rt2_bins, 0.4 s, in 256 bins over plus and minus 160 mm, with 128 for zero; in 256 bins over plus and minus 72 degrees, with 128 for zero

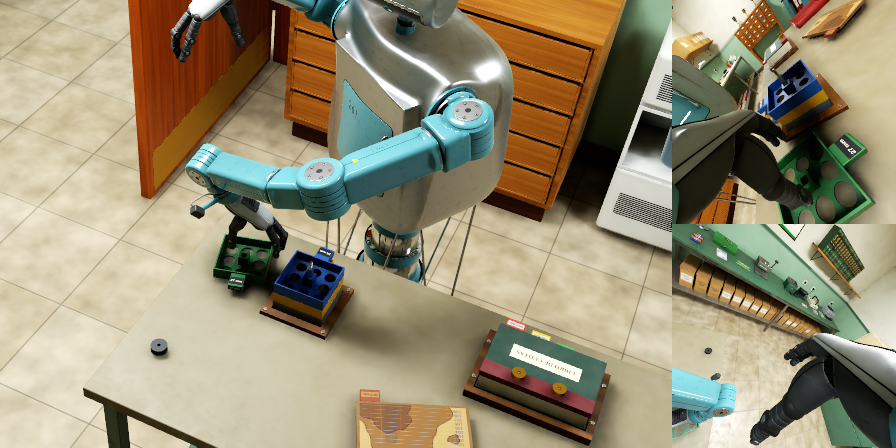R 470 -51 517, 0 0 -100, 100 0 0, 96, tips 15 -12 123, 21 106 124, 4 106 125. L 414 47 61, -1 0 -100, 79 -62 0, 80, tips 15 1 124, 21 -95 126, 4 -94 125. Base. Camera 1111 1349 1530, -41 -60 -68, -86 50 9

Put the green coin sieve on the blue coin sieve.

0 128 128 128 128 128 128 0 128 128 128 128 128 128 128 128 128 128 128 110 128 127 128 55 128 124 129 128 129 129 128 128 128 128 128 128
